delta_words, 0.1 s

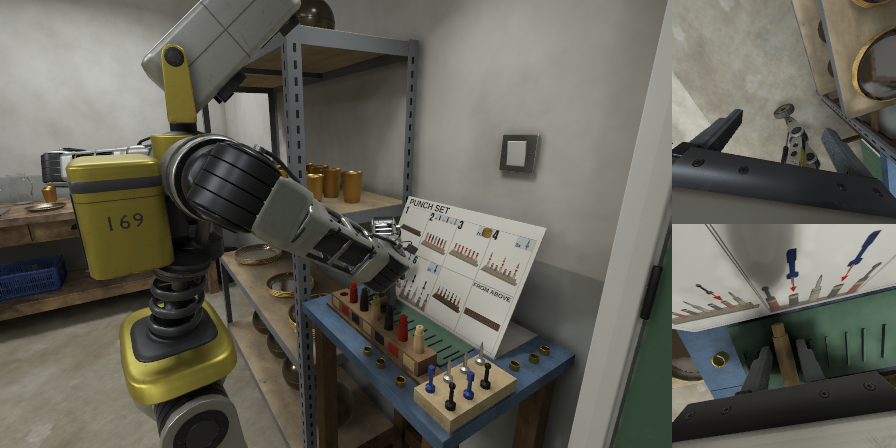R 133 464 852, 6 100 3, 51 0 -86, 35. L -454 338 1020, 0 100 0, 100 0 -8, 110. Base. Camera 482, 0 28 96, 100 2 0

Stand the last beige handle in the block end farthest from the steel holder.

R right 0 close 35 B500500500
